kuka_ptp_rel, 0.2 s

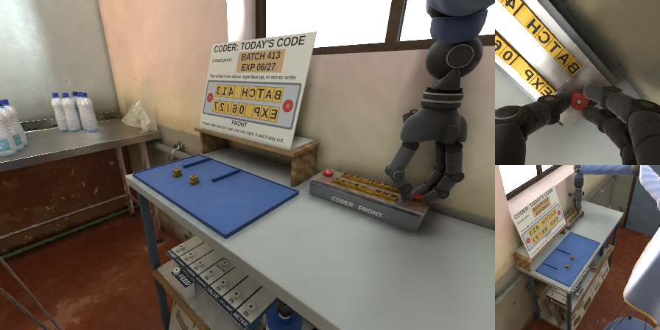R joints 97 47 -104 76 -82 7 159, 883 -466 69, 1 0 -100, 77 -64 0, 14, tips 0 -20 176, 15 17 177, -15 17 177. Torso joints 634. Base. Camera 313 -606 320, 58 73 -36, 78 -63 -2

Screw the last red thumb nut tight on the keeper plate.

GRIP(0.0)
SET_thumb({thumb_x 0.0, thumb_y -5.5, thumb_z 2.5})
SET_index({index_x 0.0, index_y 4.4, index_z 2.2})
SET_middle({middle_x 0.0, middle_y 4.7, middle_z 2.1})
